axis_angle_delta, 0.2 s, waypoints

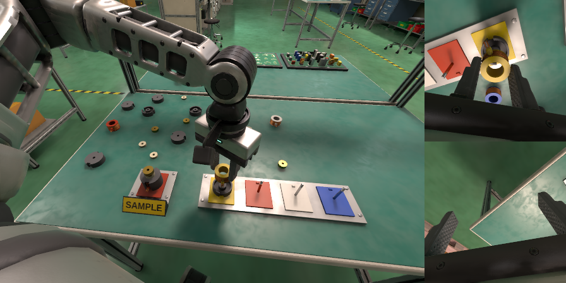R 250 -420 282, 0 1 -100, 20 98 1, 110. L 331 102 92, 0 0 -100, 26 97 0, 37. Base. Head 24 45. Camera 115 33 400, 65 29 -70, 41 -91 0

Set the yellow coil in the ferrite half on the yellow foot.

right position: 0.0 0.0 0.0
left position: 0.0 0.0 -0.4; rotation: 0.00 0.00 1.00 0.5; gripper: 3.5
head: -0.1 0.0
